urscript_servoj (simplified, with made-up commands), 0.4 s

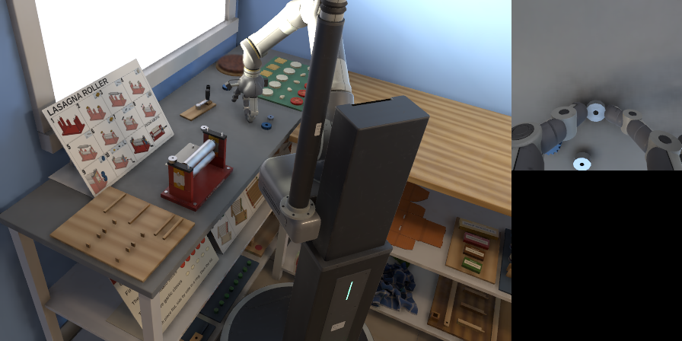R joints 18 45 23 94 -37 53 8, 652 -10 884, 0 0 -100, 99 -11 0, 19, tips 0 -24 175, 30 115 165, 0 19 178, -30 115 165. Torso joints 777. Base. Camera -822 657 1870, 71 -35 -62, -38 -92 8
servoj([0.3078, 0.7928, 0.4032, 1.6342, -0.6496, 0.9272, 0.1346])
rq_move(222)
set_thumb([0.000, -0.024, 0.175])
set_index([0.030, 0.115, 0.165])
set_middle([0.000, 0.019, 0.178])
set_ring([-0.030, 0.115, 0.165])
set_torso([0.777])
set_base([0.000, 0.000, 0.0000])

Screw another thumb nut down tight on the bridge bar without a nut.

servoj([0.3108, 0.7679, 0.4108, 1.6399, -0.6459, 0.9481, 0.1167])
rq_move(248)
set_thumb([0.000, -0.010, 0.170])
set_index([0.030, 0.104, 0.173])
set_middle([0.000, -0.003, 0.169])
set_ring([-0.030, 0.103, 0.173])
set_base([0.000, 0.000, -0.0002])
